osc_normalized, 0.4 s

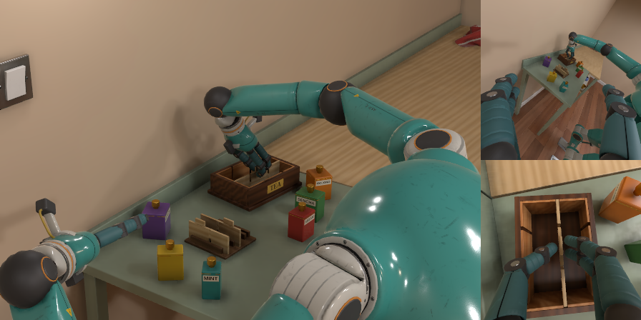R 626 -482 64, -15 -49 -86, -98 19 6, 10, tips 0 -14 145, 12 13 146, -12 13 146. L 431 283 300, 37 -89 -27, -81 -45 38, 126, tips 0 75 145, 12 -74 147, -12 -74 147. Base. Camera -337 1046 918, 50 -76 -42, -83 -56 1

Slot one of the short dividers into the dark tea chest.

[0.000, 0.003, 0.090, 0.000, -0.007, -0.007, 0.72, 0.000, -0.018, 0.003, 0.000, 0.015, 0.003, 0.000, 0.015, 0.003, 0.000, 0.000, 0.000, 0.000, 0.000, 0.000, -1.00, 0.000, 0.000, 0.000, 0.000, 0.000, 0.000, 0.000, 0.000, 0.000, 0.000, 0.000, 0.000]
